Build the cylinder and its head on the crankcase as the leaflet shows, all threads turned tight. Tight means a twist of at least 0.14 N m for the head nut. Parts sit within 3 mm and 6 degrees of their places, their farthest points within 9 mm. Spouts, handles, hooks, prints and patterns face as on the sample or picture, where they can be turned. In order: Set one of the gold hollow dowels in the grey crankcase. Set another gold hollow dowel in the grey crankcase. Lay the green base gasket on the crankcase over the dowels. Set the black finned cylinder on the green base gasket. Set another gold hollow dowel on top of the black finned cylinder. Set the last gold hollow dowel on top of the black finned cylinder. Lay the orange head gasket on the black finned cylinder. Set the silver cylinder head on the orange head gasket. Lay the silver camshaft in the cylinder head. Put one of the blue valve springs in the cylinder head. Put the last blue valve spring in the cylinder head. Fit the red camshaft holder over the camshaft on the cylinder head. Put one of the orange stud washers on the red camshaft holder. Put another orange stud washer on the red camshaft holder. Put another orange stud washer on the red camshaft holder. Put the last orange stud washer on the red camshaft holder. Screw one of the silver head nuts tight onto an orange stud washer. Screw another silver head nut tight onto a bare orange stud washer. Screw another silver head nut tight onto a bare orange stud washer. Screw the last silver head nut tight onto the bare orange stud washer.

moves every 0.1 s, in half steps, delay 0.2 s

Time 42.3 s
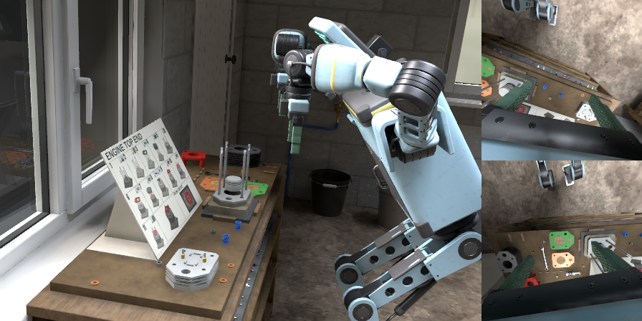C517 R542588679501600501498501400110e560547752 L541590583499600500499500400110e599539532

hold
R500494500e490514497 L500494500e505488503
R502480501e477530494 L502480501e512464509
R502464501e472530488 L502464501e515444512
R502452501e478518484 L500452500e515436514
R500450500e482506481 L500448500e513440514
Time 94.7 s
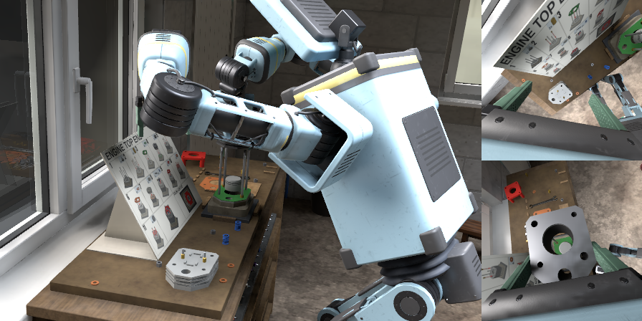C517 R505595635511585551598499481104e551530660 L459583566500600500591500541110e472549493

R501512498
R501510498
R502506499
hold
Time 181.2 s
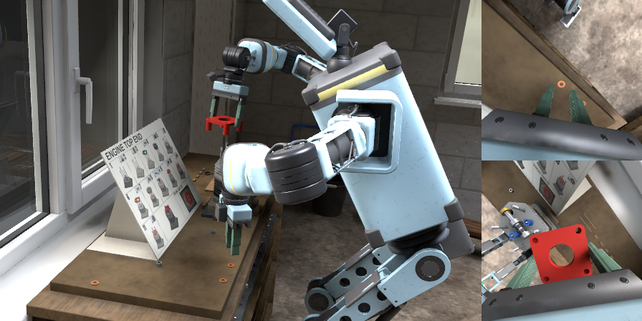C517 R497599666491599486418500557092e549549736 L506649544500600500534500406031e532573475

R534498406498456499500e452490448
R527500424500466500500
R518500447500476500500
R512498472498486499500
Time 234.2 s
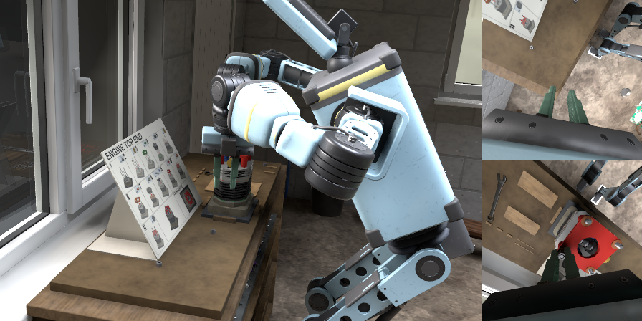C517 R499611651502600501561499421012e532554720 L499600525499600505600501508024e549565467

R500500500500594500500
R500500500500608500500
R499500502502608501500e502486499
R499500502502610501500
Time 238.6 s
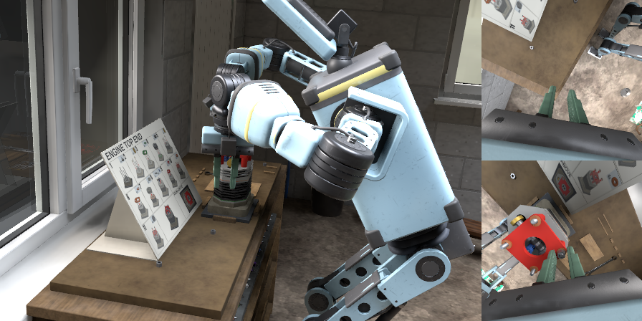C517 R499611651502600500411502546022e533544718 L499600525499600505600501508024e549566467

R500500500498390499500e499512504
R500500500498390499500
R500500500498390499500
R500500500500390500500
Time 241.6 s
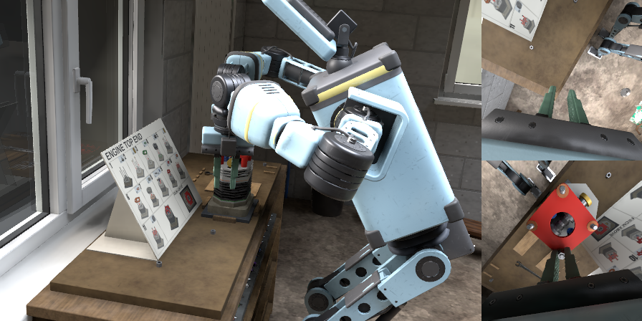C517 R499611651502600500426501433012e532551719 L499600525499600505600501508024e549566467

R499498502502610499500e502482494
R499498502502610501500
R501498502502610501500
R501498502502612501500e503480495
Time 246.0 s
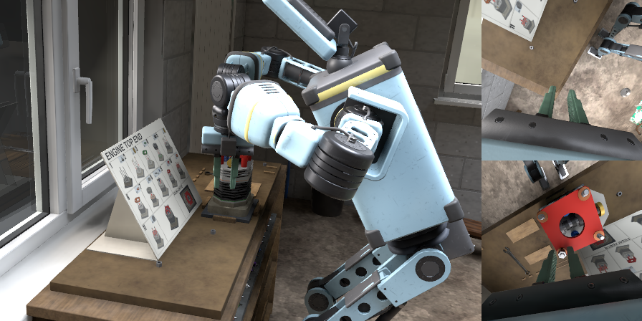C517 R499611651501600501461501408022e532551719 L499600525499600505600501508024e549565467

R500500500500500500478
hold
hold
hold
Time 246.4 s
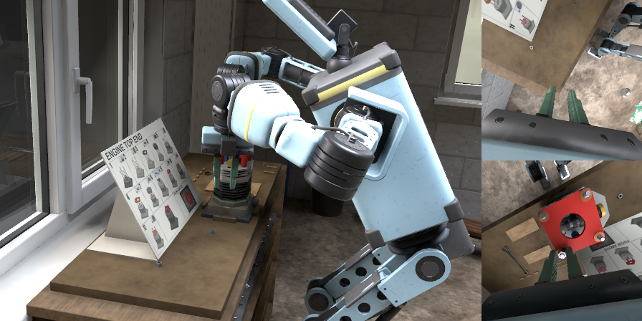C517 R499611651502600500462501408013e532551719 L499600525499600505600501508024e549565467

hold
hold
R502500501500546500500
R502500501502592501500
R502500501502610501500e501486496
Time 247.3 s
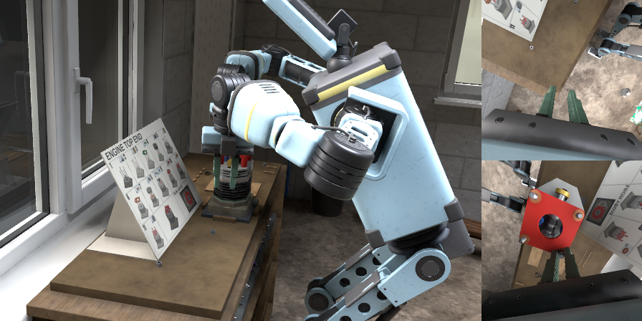C517 R499611651501600500405501469012e532549719 L499600525499600505600501508024e549565467

R499500502502610501500
R500498500502612499500e503478495
R499498502500610500500
R499498502502610501500
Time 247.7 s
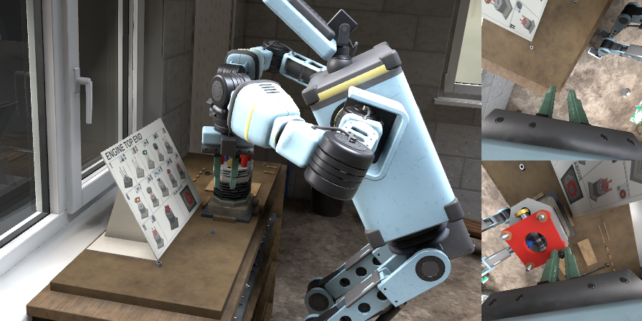C517 R499611651501600500413501549012e533546718 L499600525499600505600501508024e549565467

R499498502502610501500e504476493
R499498502502610501500
R499498502502610501500
R499498502502604501500
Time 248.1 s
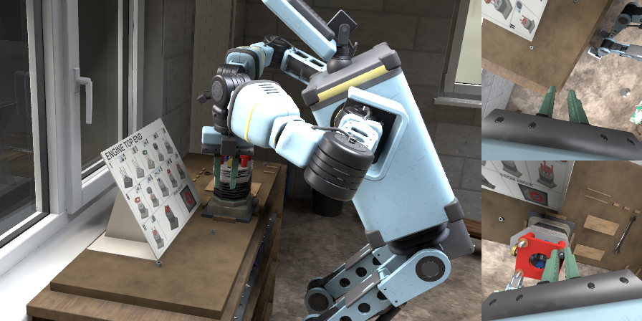C517 R499611651502600500478500598012e534542717 L499600525499600505600501508024e549566467

R499498502502592501500e504480493
R499498502502556501500
R499498502502522501500
hold
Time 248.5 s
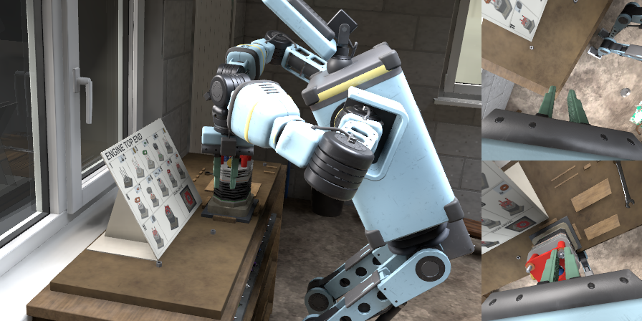C517 R499611651502600500547499588012e534538716 L499600525499600505600501508024e549565467

hold
R499498502500502500510 L491510504500480500500
R499494502 L481522507500458500500
R501476504 L475532510500438500500
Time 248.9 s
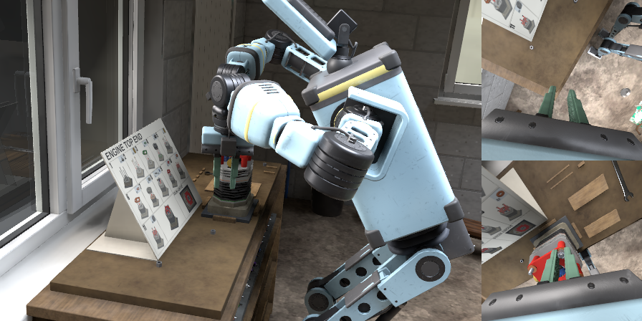C517 R499611651502600500550499586013e534537715 L498601525499600505599501510024e549565467

R505460514500502500503 L468538510500422500500
R517468546500506500500 L466542511498416499500
R529486578500510500500e556494561 L467544514498416499500
R534500596500512500500 L467542514500416500500
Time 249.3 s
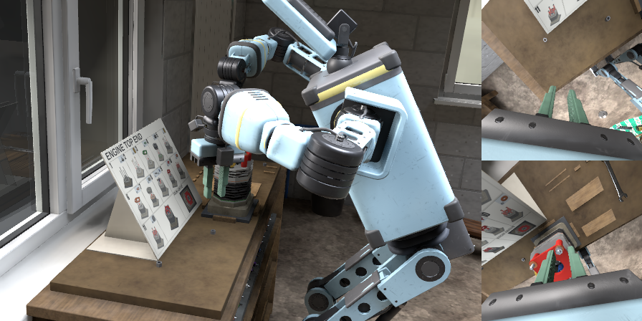C517 R500605654501600500552499585025e537536717 L492608527497600503582501557024e545566469

R537506601500514500500 L468542512500414500500
R537518601501512498500 L468544512500414500500
R534526598502510499500e572554569 L466544511500416500500e468500518
R532536596502510501500e573558561 L466542511501416498500
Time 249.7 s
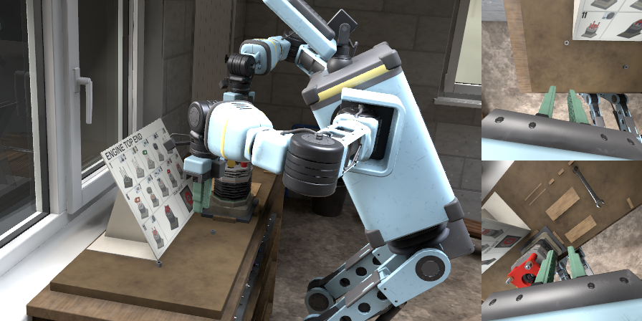C517 R507606674501600500560500580025e551537732 L485618530497600500532501595024e538567471

R533544594502510501500e577548552 L466540511500416500500
R531546591502508501500e576542541 L468542512500416500500
R531548591501508498500e576544535 L468544512500414500500
R531548591500508500500 L467542514500416500500
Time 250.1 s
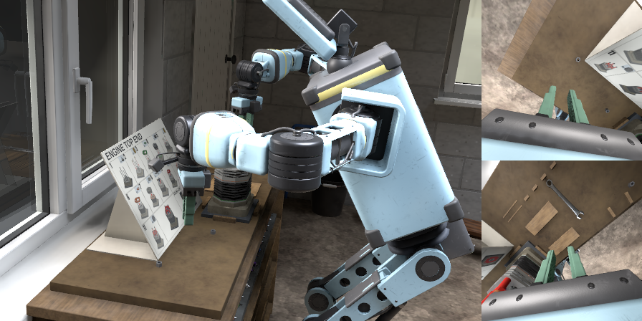C517 R515614695501600500566499575025e567548746 L477628533498600499469501595024e531567475

R531550591502510501500 L467544514500416500500
R531550591502510501500 L468544512500416500500
R531548591502508501500 L468544512502414501500
R532548589500508500500 L467542514502416501500
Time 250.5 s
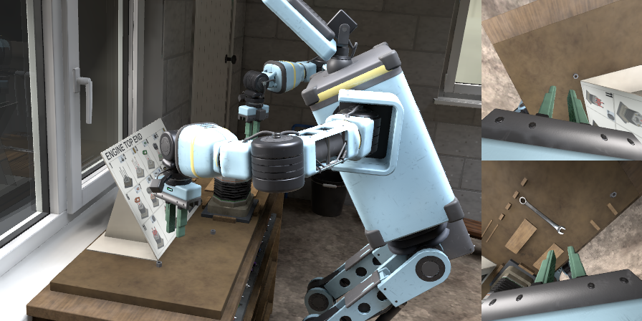C517 R522625715501600500571499571025e585558753 L470637535499600498418501557024e524570480

R532548589500508500500 L468540512500420500500e472512526
R533550592502508499500 L473532509500434500500e478508521
R531550591502508501500 L481522507500454500500e489506511
R532548589502508501500 L493512504502476501500
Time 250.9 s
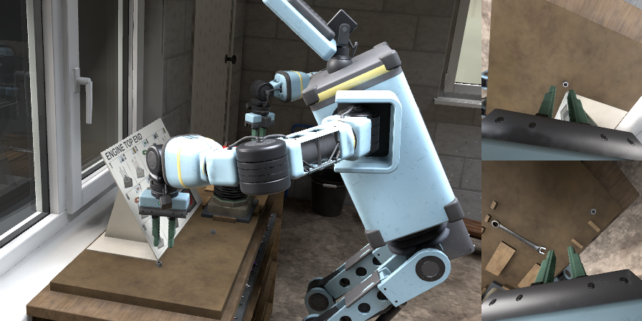C517 R529636734501600500575499566025e599567754 L463646538500600498400500500024e517574486

R531544585502508501500
R525538569500506500500
R516526550500504500500 L500500500
R508512525502504501500
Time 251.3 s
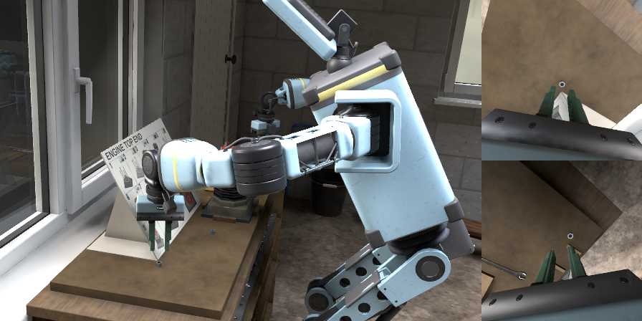C517 R535646753501600500579499562025e608571753 L462649539500600499401500484024e516575487

R502504507502502501500
hold
hold
L501518498
L499538498498500499500
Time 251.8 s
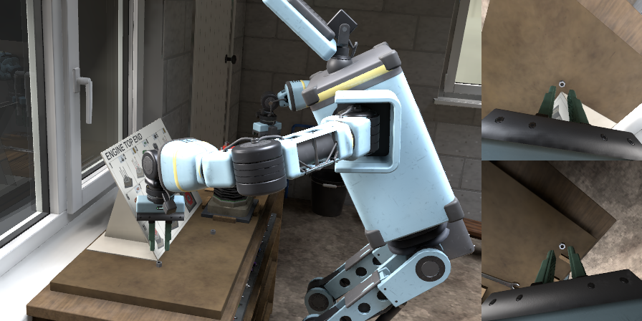C517 R537649758501600501580499560025e610572753 L462649539500600499401500484024e516575487

L499542498
L501536498
L500532500
L500526500
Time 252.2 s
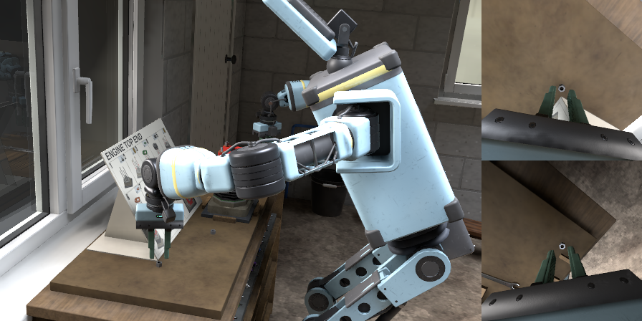C517 R537649758501600501580499560025e610572753 L461655538500600498401500484024e515578489

L500514500
hold
hold
L502504501500500500476
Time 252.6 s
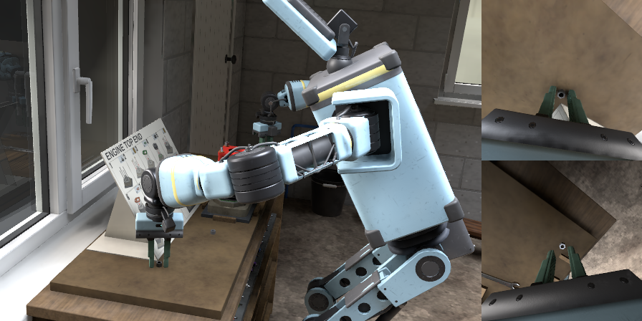C517 R537649758501600501580499560025e610571753 L461660538500600498401500484024e515580489

hold
hold
hold
hold
hold
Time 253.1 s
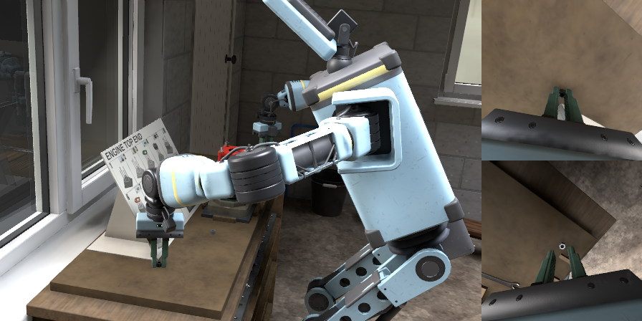C517 R537649758501600501580499560025e610571753 L462660538500600498401499484012e515580489

L501480498
L503454495
L511424489500502500500
L517410490500504500500e524462473
L521416522500506500500e504466493
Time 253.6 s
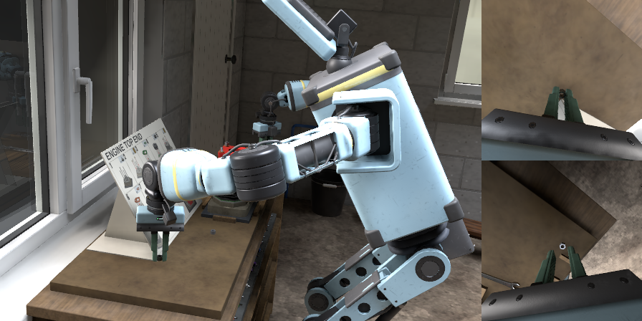C517 R537649758501600501580499560025e610572753 L462653537500600498401500484012e516578488

R500500500 L519428561500506500500e481476516
L519438584500508500500e466482532
L517442590500508500500e460480541
L518444588501508498500
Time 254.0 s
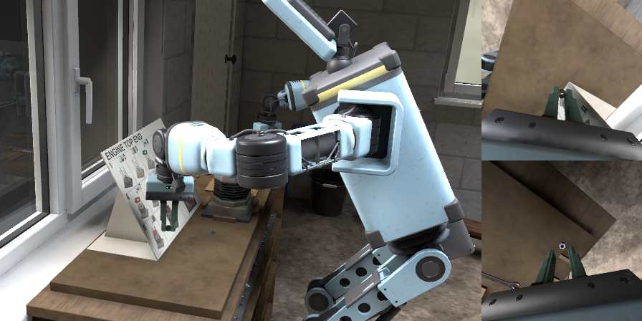C517 R537648758501600501580499560025e610572753 L466636545499600498401499488012e517571486

L518444588501508498500
L515442589500508500500
L517444590500510500500
L519446592500512500500
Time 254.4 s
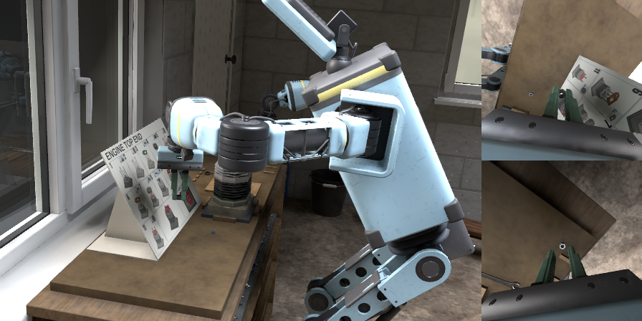C517 R537648758501600501580499560025e610572753 L470623565500600499400499495012e508567496

L521452593500514500500e465470569
L526460594502518501500e468472574
Re500498500 L532466596502524501500e471476577
L536474597500528500500
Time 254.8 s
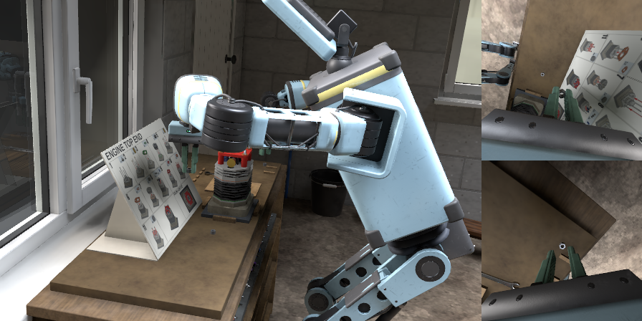C517 R537648758501600501580499560025e610572753 L474611585499600499400499505012e499561511

L538478597500532500500
L542490598501536498500
L542488598501538498500
L540488596500536500500
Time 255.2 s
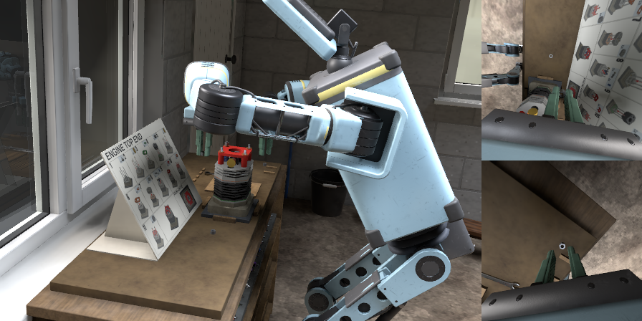C517 R537649758501600501580499560025e610571753 L482606607499600499404499527012e493557529

L539488593502534501500
L534492575502528501500
L523494552500520500500
L512496526500510500500
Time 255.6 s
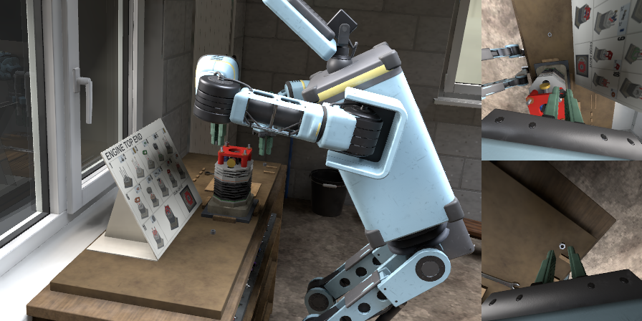C517 R537649758501600501580499560025e610571753 L491604628499600499414500552012e491556549

hold
L500500500
hold
L500502500
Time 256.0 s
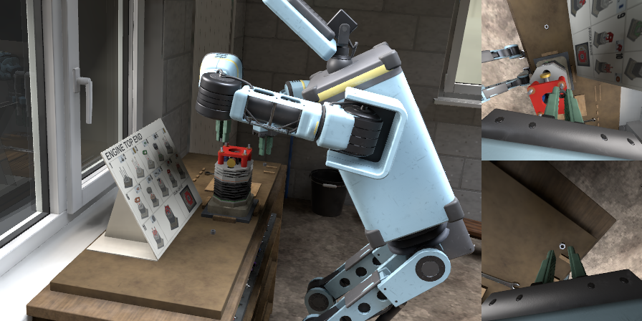C517 R537649758501600501580499560025e610571753 L493603633499600499418500557012e492555557

L498512499
L499524498
L501526498
L500522500
L500520500
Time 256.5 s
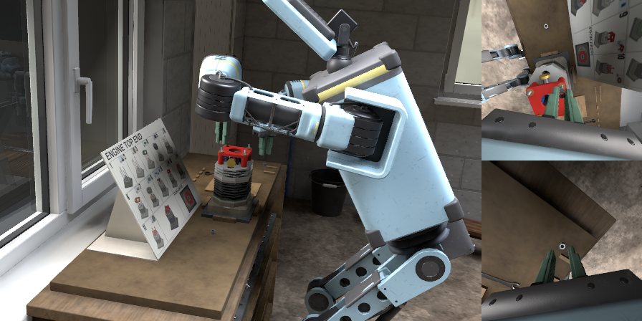C517 R537649758501600501580499560025e610571753 L493606633499600499418500557012e492557556

L500518500500502500500
L500512500
hold
hold
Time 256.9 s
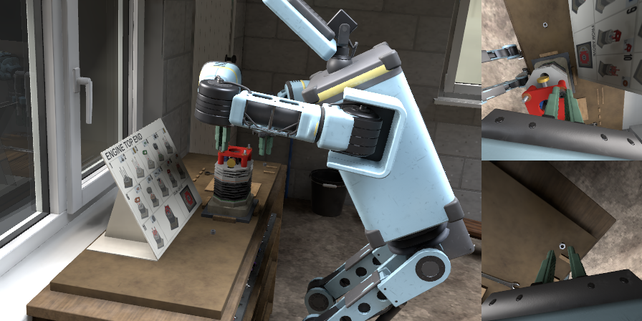C517 R537648758501600501580499560025e610571753 L493610633499600499418500557012e491559556

L500506500501546498500
L500506500501592498500
L499506502501608498500e499506502
L499506502501612498500
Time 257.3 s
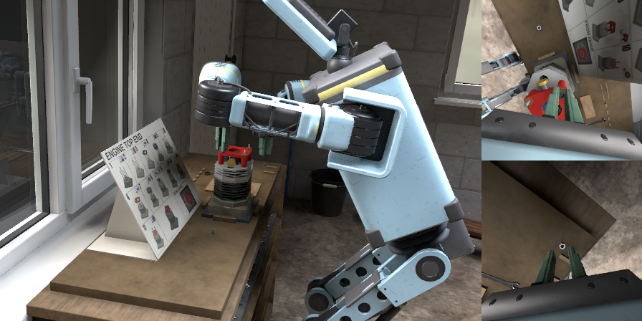C517 R537649758501600501580499560025e610571753 L493610633499600499434500575012e491559556

L499506502501612498500
L500506500499612498500
L500504500499612498500
R500500500 L499504502501612498500
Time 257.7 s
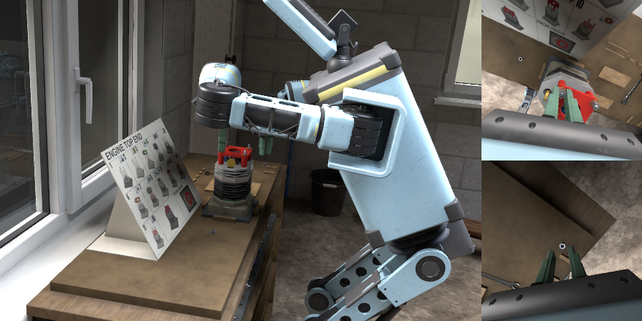C517 R537648758501600501580499560025e610571753 L493610633499600500510500599012e491560556

L499504502500612500500
L499504502500610500500
L499504502499612498500e500500500
L499504502498612499500
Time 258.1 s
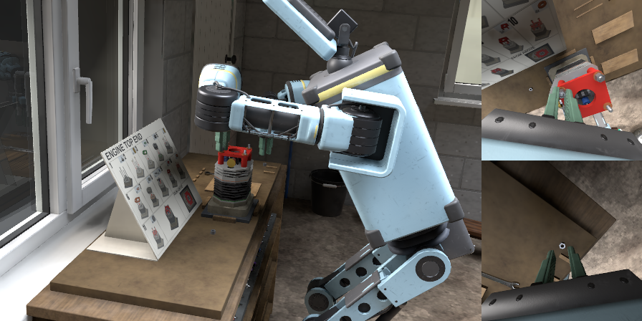C517 R537648758501600501580499560025e610571753 L493610633499600500581501559012e491562556

L499504502500612500500
L499504502501612498500
L499504502498612499500
L499504502500612500500
